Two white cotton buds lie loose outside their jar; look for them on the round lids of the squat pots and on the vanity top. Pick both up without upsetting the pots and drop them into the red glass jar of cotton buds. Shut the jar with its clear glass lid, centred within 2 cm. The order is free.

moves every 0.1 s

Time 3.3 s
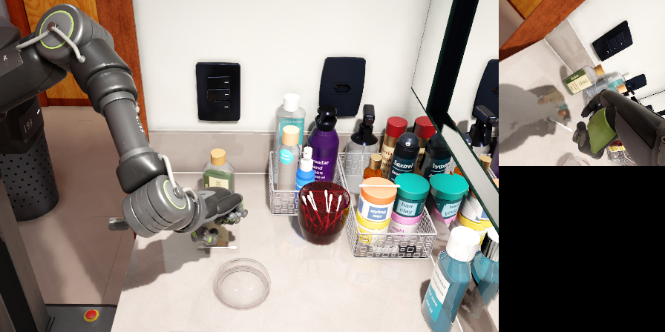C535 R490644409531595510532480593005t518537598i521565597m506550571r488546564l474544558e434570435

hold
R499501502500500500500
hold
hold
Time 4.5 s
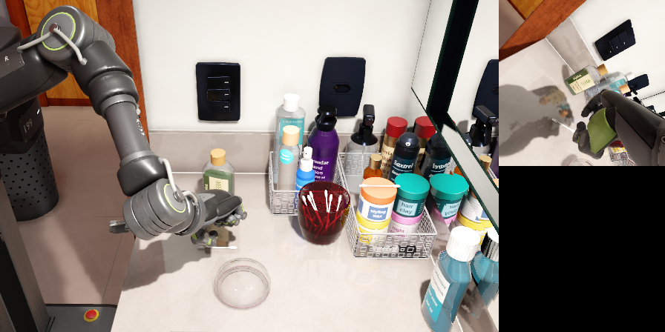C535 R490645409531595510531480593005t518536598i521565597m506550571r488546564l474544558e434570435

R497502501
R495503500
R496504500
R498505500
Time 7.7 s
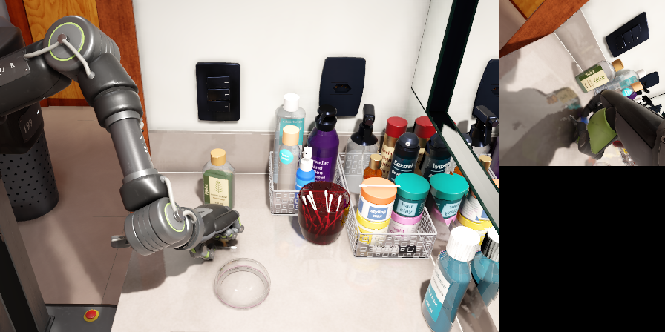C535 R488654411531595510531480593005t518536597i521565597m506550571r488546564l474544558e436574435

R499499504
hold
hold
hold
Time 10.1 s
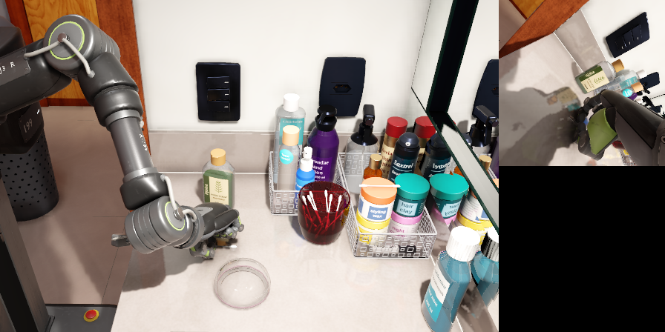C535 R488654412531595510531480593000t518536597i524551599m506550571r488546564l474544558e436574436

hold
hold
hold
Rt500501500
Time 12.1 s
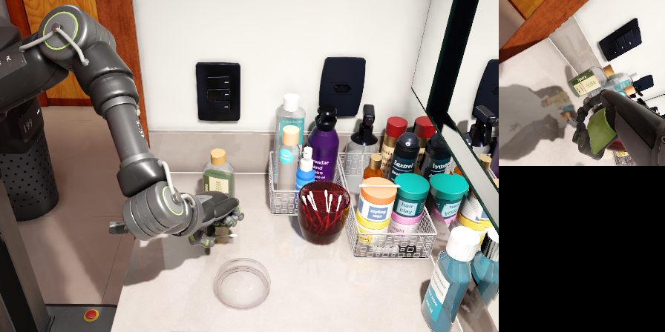C535 R488647412531595510531480593000t518536598i524550600m506550571r488546564l474544558e434571437

hold
hold
hold
R508486503
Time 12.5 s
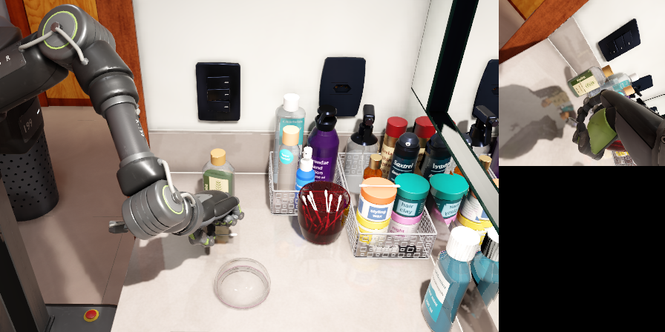C535 R489647412531595510531480593000t518536598i524550600m506550571r488546564l474544558e434570437

R517472505
R527458507
R532454508500500499500
R538456509499501495500
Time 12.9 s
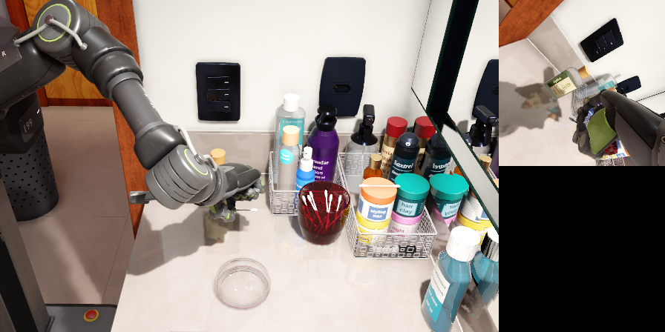C535 R499632414531595510531480593000t518536598i524550600m506550571r488546564l474544558e433568438

R542464510497502490500
R542478511496504484500
R540489511495504481500
R538497511494505479500
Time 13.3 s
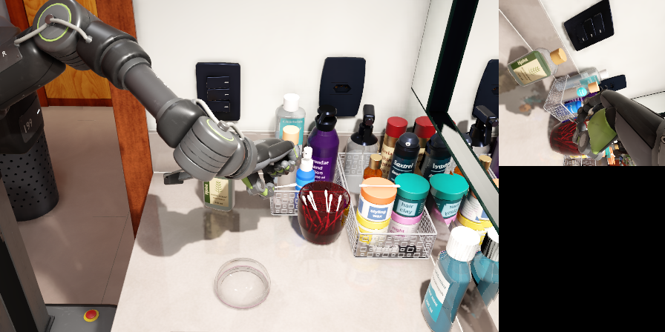C535 R515624417549587503531479593000t518536598i524550600m506550571r488546564l474544558e433568438

R537499510494505479500
R535500510494505479500e501502502
R533500509495504480500e501502498
R529502508495504482500
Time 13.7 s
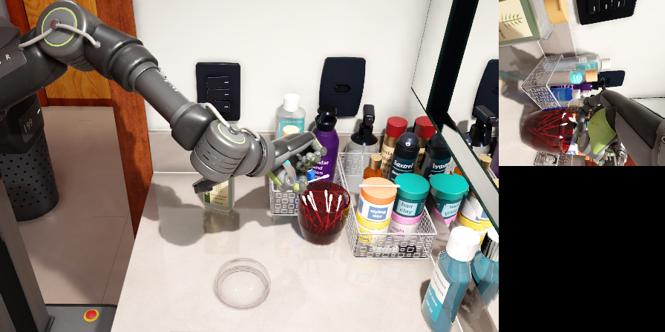C535 R529624421569572495531477592000t518536598i524550600m506550571r488546564l474544558e433569439

R524505506496503485500
R516513504497502490500
R509517503498502495500
R503514502499501498500
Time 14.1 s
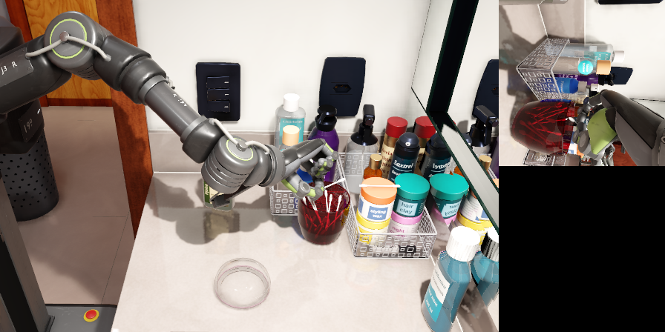C535 R536628422577563490531477592000t518536598i524550600m506550571r488546564l474544558e435573438

hold
hold
hold
hold
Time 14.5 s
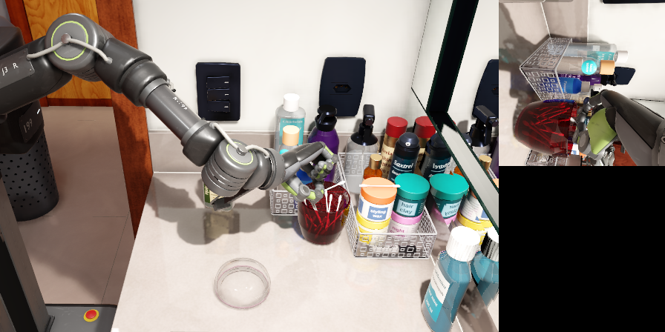C535 R536629422577563490531477592000t518536598i524550600m506550571r488546564l474544558e436574438

hold
Rt500499500
R498498501i500501500
Rt500498500i501502501
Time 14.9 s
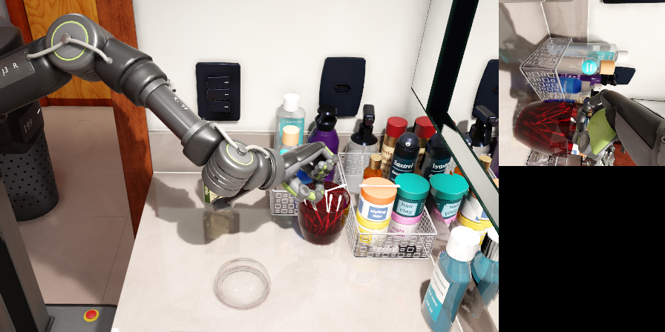C535 R536629422577563490531477592000t518535598i524550599m506550571r488546564l474544558e436574438

Rt500497500i501506501
Rt500495500i500513500
Rt500498500i498512499
Rt500501500i497509498
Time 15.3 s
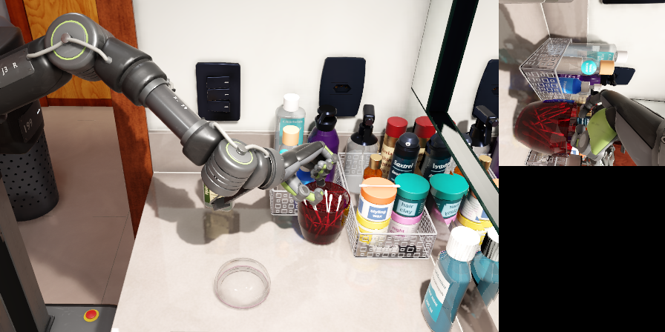C535 R536629422577563490531477592008t518532598i524562599m506550571r488546564l474544558e436573438

Rt500503500i497504498
R502491500t500504499
R508479499
R516467497501500498500t500502500i499500499
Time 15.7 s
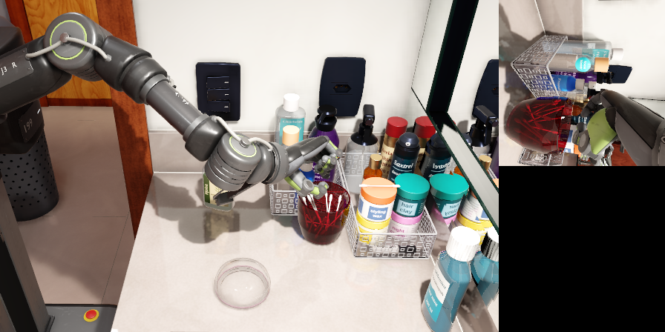C535 R538625421577563490531477592006t518535597i522565598m506550571r488546564l474544558e436573438

R525464495502501496500
R530469492502501495500
R533477492503501495500
R531486494502501496500
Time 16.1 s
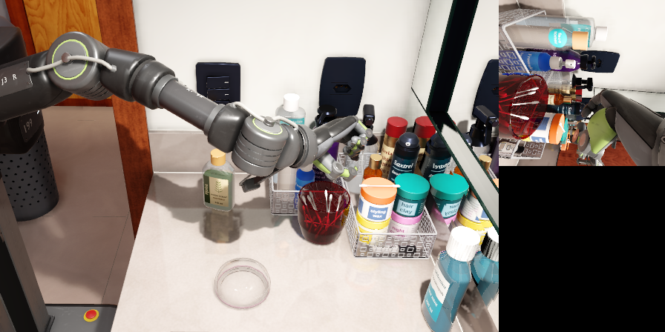C535 R550614418580559491530473591005t518536598i521564597m506550571r488546564l474544558e438578430

R527494497502501497500
R518499499
R508500501
hold
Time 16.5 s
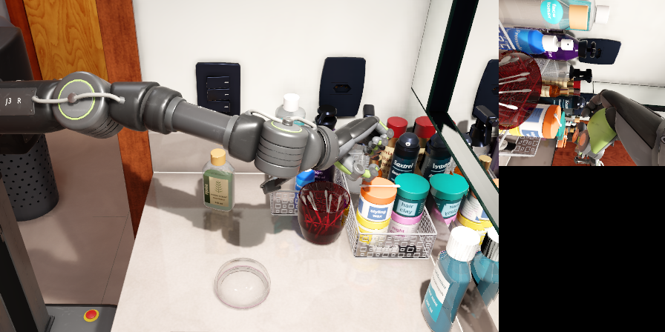C535 R556614418581558492530471591005t518536598i521564597m506550571r488546564l474544558e441590421

hold
hold
hold
hold
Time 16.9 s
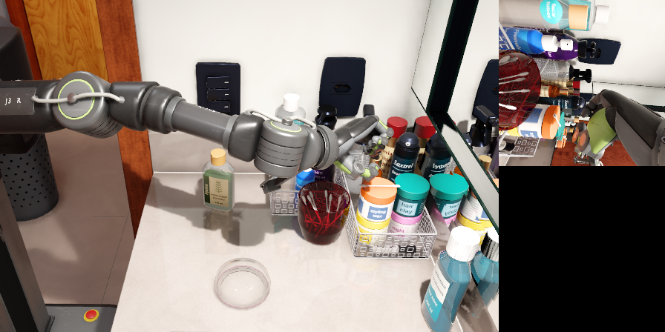C535 R556614418581558491530471591005t518536598i521564597m506550571r488546564l474544558e441590421

R498500501
R496500502500500499500
R494501503
R495502503
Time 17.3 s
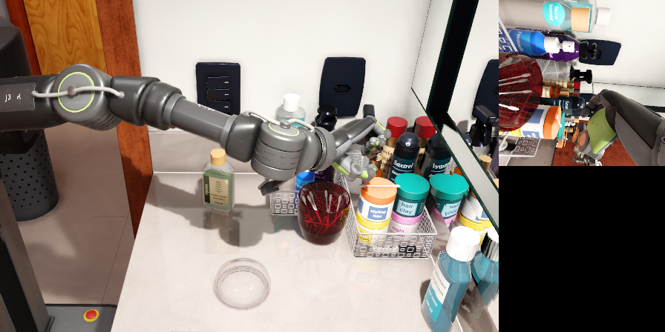C535 R555614418582557492530470591005t518536598i521564597m506550571r488546564l474544558e440587423

R497505502
R499506501
R499506500
R499505501
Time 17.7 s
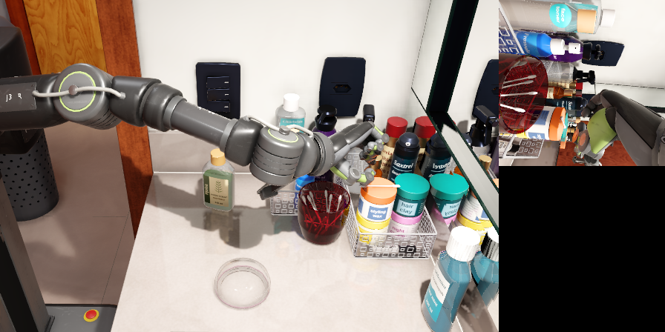C535 R555617418582557492530470591005t518536598i521564597m506550571r488546564l474544558e441587424

R498505501
R498506501
R499506501
R499506501
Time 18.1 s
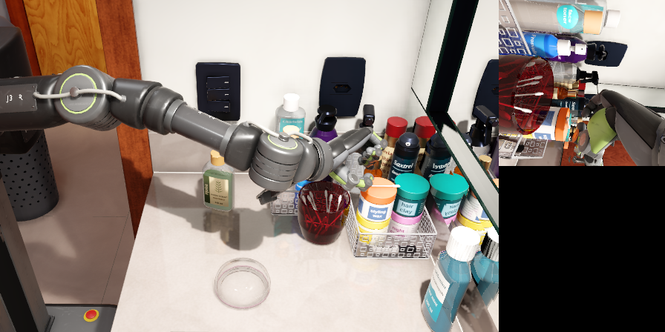C535 R555619418582557492530471591005t518536598i521564597m506550571r488546564l474544558e441588424

R499497501
hold
hold
hold
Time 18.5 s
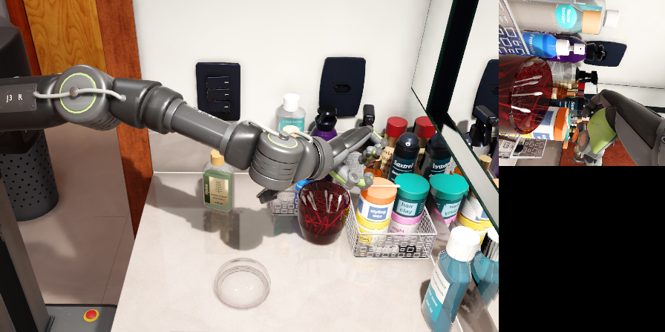C535 R555618418582557492530471591005t518536598i521564597m506550571r488546564l474544558e441588424

hold
hold
R499499503
R498499504
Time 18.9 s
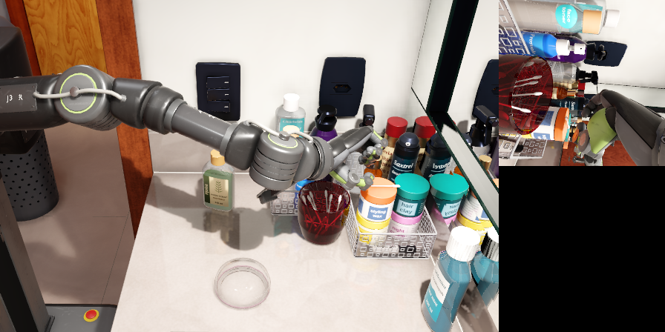C535 R555619418582557492530471591005t518536598i521564597m506550571r488546564l474544558e441588424

R499498505
R499498505
hold
hold
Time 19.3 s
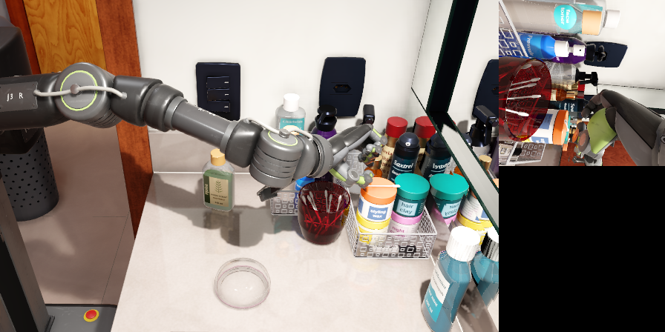C535 R555618420582557492530471591005t518536598i521564597m506550571r488546564l474544558e441587425

hold
R498499501
R498499499
R498500497
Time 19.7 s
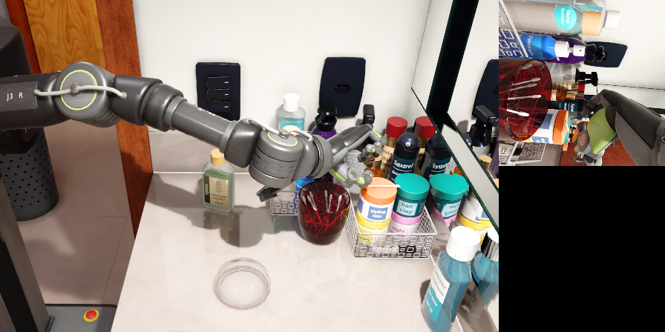C535 R555618419582557492530470591005t518536598i521564597m506550571r488546564l474544558e441587425

R498501497500500501500
R498502499
R498503501
R499504501
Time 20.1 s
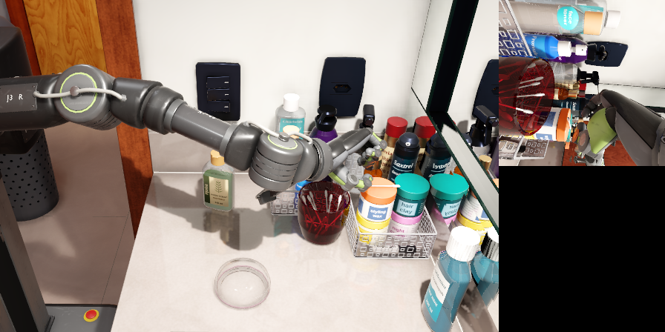C535 R554620418581558492530471591005t518536598i521564597m506550571r488546564l474544558e441588424

R499505502
R499504501
R499503501
R498503501
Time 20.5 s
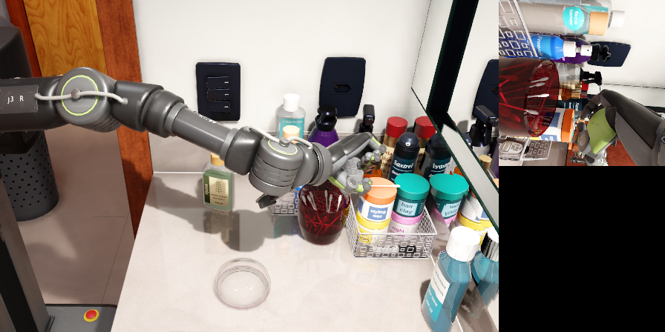C535 R555622418581558492530471591005t518536598i521564597m506550571r488546564l474544558e441589424

R498503501
R499502501
R499502501
R499502501
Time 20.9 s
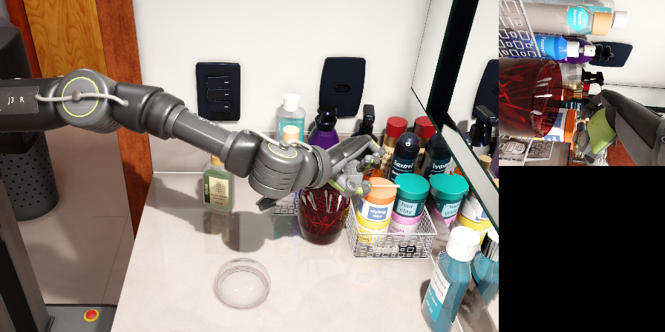C535 R555623418581558492530471591005t518536598i521564597m506550571r488546564l474544558e441590424

R498502501
R499502501
R499502501
R499502501
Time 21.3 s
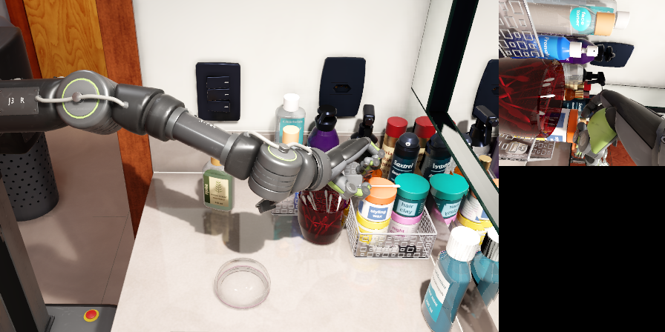C535 R554624418581558492530471591005t518536597i521564597m506550571r488546564l474544558e441590424

R499499501
hold
Rt501500500
hold
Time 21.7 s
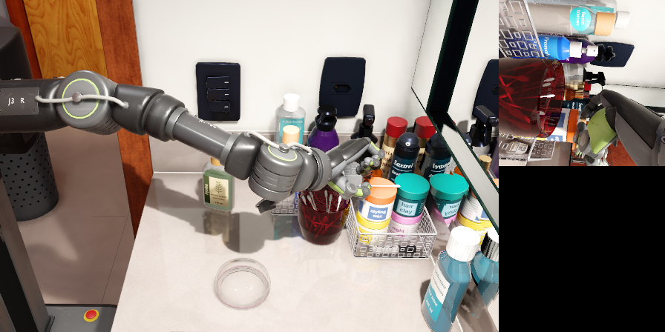C535 R555624418581558492530471591005t518536597i521564597m506550571r488546564l474544558e441590424

Rt501500500
hold
hold
R499499503
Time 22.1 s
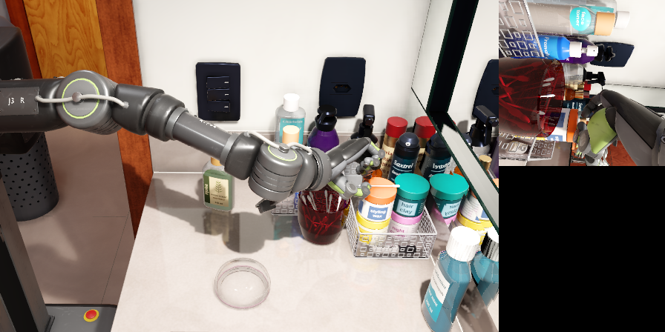C535 R555624418581558492530471591005t518537597i521564597m506550571r488546564l474544558e441590424

R499499504
R499499505
R499499505
hold
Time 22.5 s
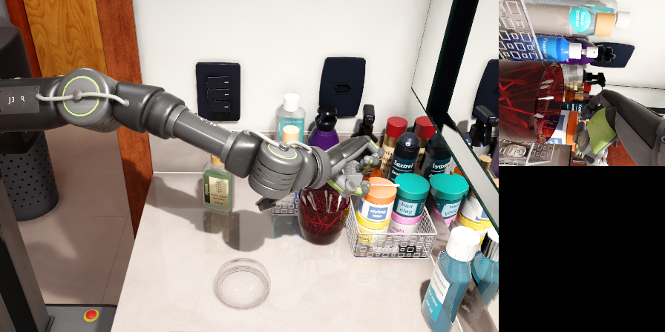C535 R555624420581558492530471591005t518536597i521564597m506550571r488546564l474544558e441590424

Rt501499501
hold
hold
Ri502497501
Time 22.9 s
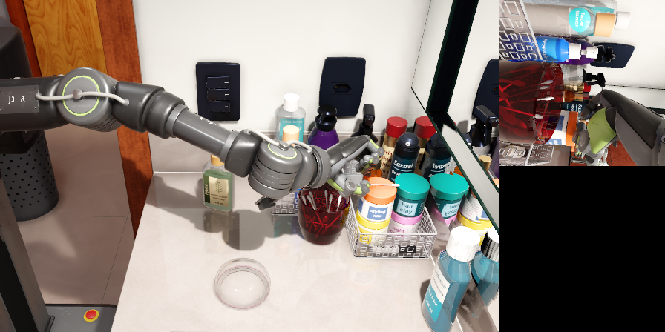C535 R555624420581558492530471591005t519536598i521564597m506550571r488546564l474544558e441589425

hold
Ri501497501
Ri501497501
Ri501497500
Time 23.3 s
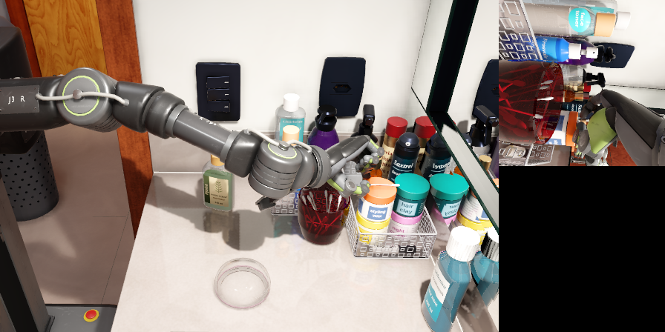C535 R555624420581558492530471591003t519536598i523561598m506550571r488546564l474544558e441589425

Ri501497500
Ri501496500
hold
Ri500496500
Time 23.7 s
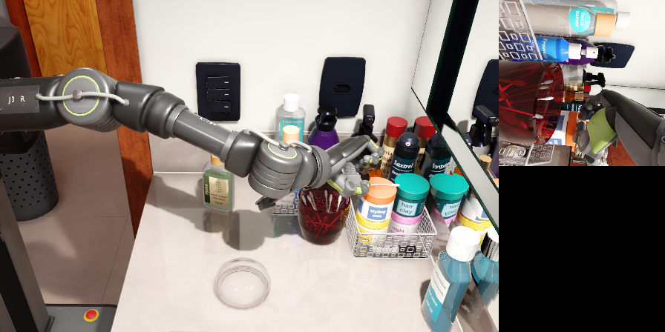C535 R554624420581558492530471591001t519536598i524557598m506550571r488546564l474544558e441589425

Ri500496500
hold
Ri500496500
hold
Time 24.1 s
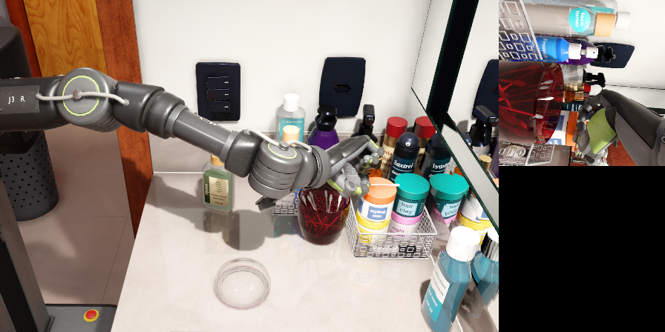C535 R554624420581558492530471591000t519536598i524552599m506550571r488546564l474544558e441589425

Ri500499500
Ri500499500
hold
hold
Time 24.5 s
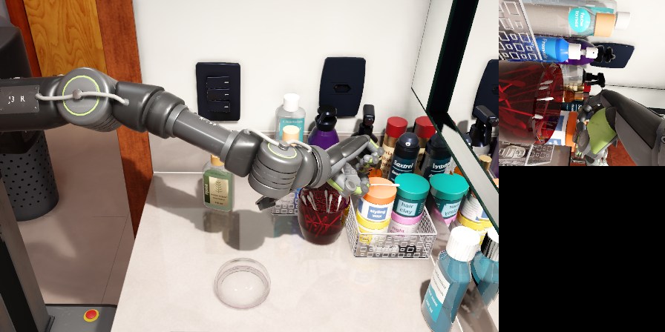C535 R554624420581558492530471591000t519536598i524552599m506550571r488546564l474544558e441589425

hold
hold
hold
hold
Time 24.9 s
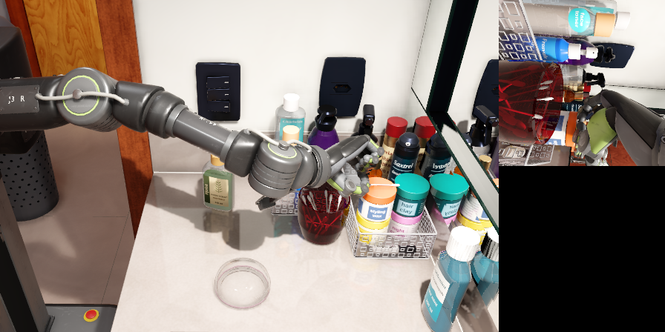C535 R554624420581558492530471591000t519536598i524552599m506550571r488546564l474544558e441589425

hold
hold
hold
hold
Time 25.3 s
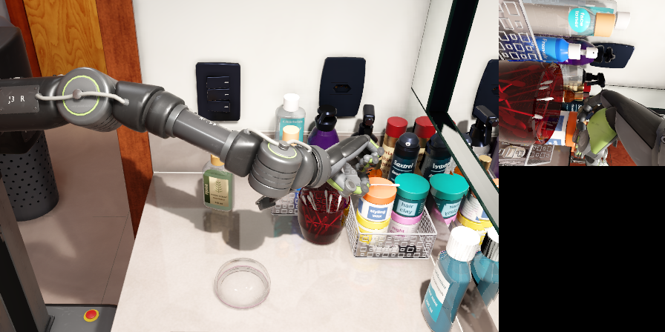C535 R554624420581558492530471591000t519536598i524552599m506550571r488546564l474544558e441589425

hold
hold
R499500501501500500500
R499500502502500500500
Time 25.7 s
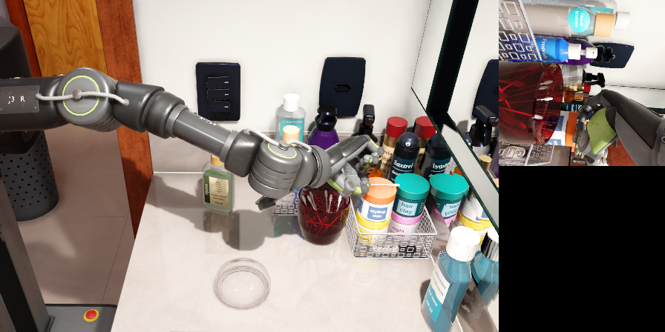C535 R554624420581558492530470590000t519536598i524551599m506550571r488546564l474544558e441589425

hold
hold
hold
Ri500499500
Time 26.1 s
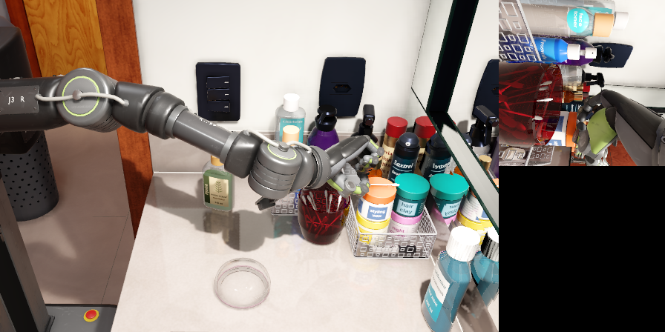C535 R554624420581558493530469590000t519536598i524551599m506550571r488546564l474544558e441590424

hold
hold
R499500501
hold
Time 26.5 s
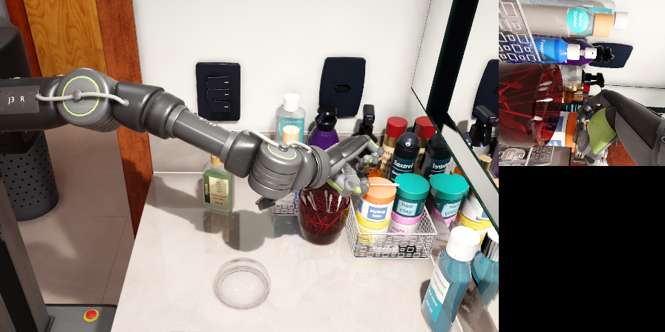C535 R554624420581558493530469590000t519536598i525551599m506550571r488546564l474544558e441590424

hold
hold
hold
hold
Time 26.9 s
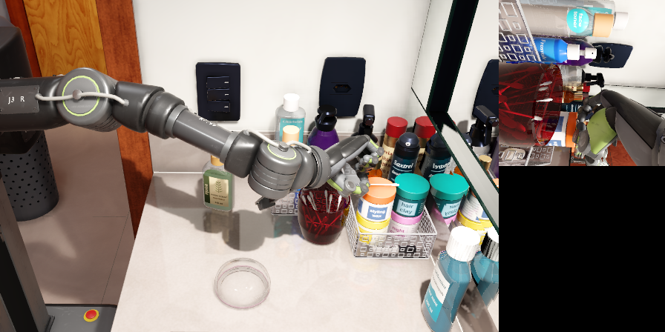C535 R554624420581558493530469590000t519536598i525551599m506550571r488546564l474544558e441589425

R499499501
hold
R499498501
R499497501
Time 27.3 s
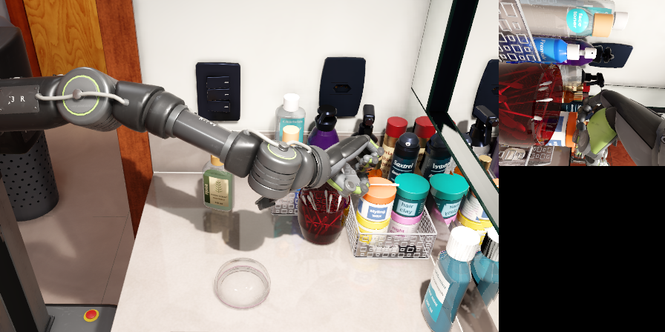C535 R554624420581558493530469590000t519536598i524551599m506550571r488546564l474544558e441589425

R499496501
R499494501
R499492502
R499490502
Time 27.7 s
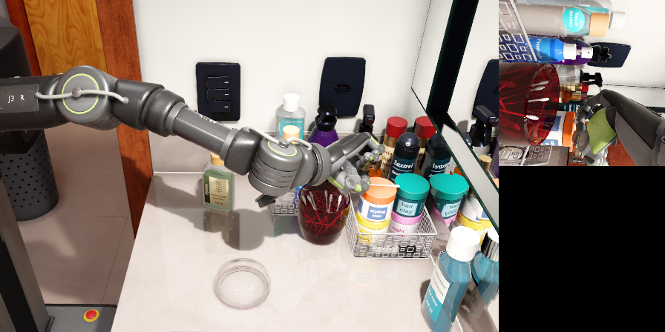C535 R554622420581558493530469590000t519535598i524550599m506550571r488546564l474544558e441589425

R499490502
R499489501
R499489501
R499489501
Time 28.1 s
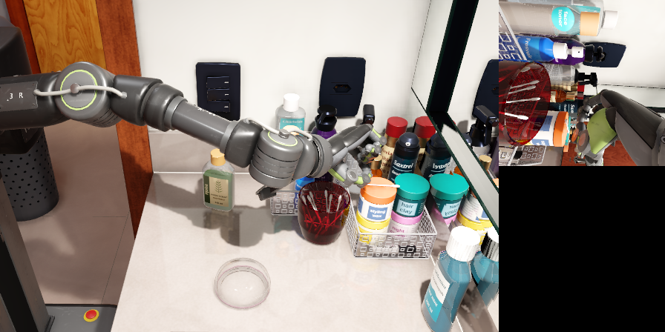C535 R555618420581558493530469590000t519535598i524550599m506550571r488546564l474544558e441587425

R498492501
hold
hold
R499499501
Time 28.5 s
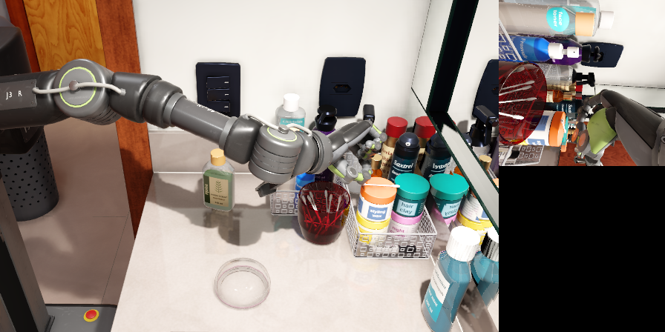C535 R554617420581558493530469590000t519535598i524550599m506550571r488546564l474544558e440586425

hold
hold
R499503500501502503500t499502499i499508499
R500507499502503507500t499501499i496515499
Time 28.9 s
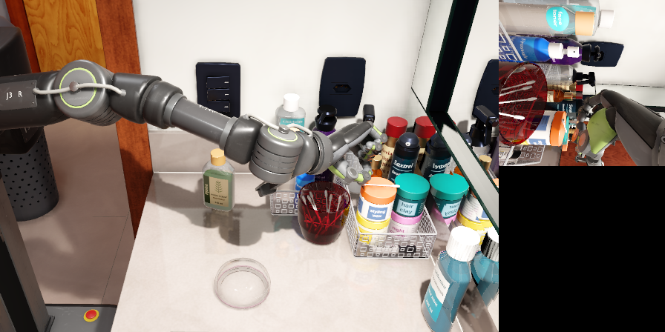C535 R554618420580560492532469589000t519536598i524554598m506550571r488546564l474544558e440587425

R500509498502504509500i497513499
R500508497502504508500
R499505499i499503499
R499502500500501502500
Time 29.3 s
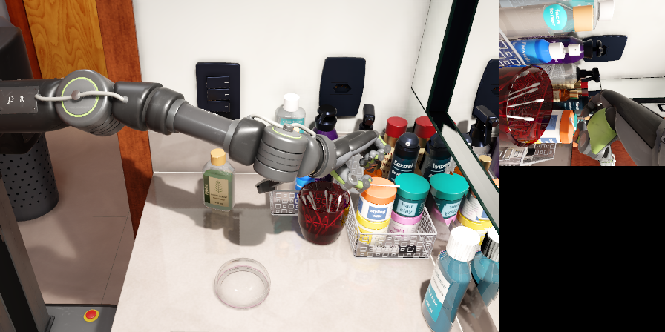C535 R555621419574567491538470587005t518536597i521565597m506550571r488546564l474544558e441590423

hold
hold
hold
hold
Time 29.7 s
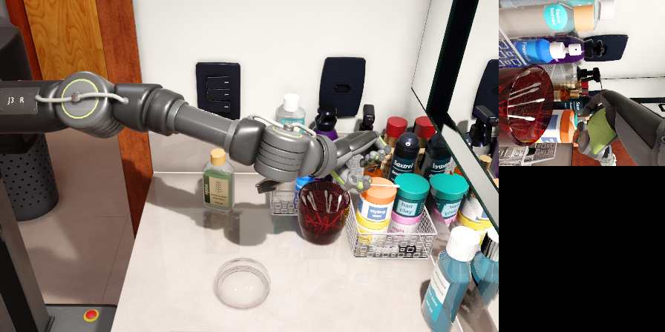C535 R555621419573567490539471587005t518536597i521565597m506550571r488546564l474544558e441590423

R498499502
R498500502
R498501502
R499503502
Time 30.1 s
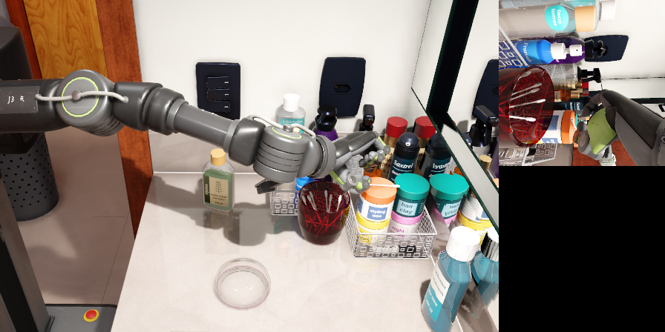C535 R555622419573567490538471587005t518536597i521565597m506550571r488546564l474544558e441590423

R499504501
R499503501
R498502501
R498501501
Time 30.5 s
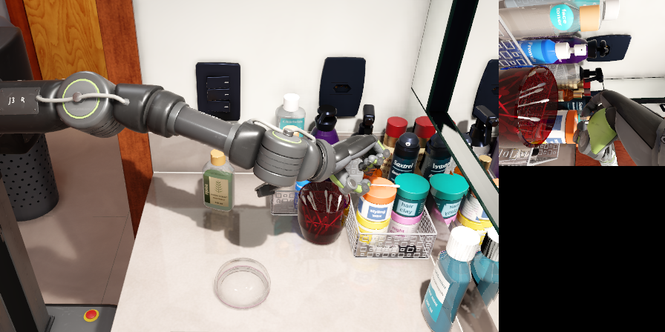C535 R555623419573567490539470587005t518536597i521565597m506550571r488546564l474544558e441591423

hold
R499500501
R499501501
R499501501
